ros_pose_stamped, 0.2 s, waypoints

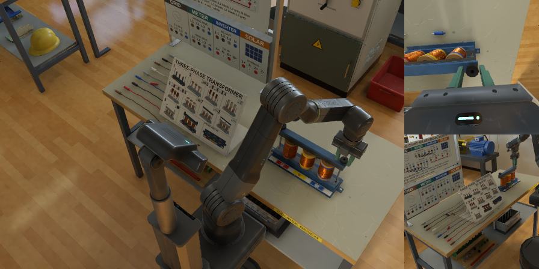R 522 -219 190, 0 0 -100, 1 -100 0, 38. Base. Camera -449 -440 1437, 45 45 -77, 66 -75 -5
pose: {position: {x: 0.5218, y: -0.2186, z: 0.1902}, orientation: {x: 1.000, y: 0.007, z: 0.000, w: 0.001}}
gripper: {position: 0.0376}
base: {forward: 0.0000, left: 0.0000, turn_left: 0.000}

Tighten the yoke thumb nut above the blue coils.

pose: {position: {x: 0.5230, y: -0.2191, z: 0.1898}, orientation: {x: 0.988, y: 0.156, z: -0.001, w: 0.000}}
base: {forward: 0.0002, left: -0.0005, turn_left: 0.000}
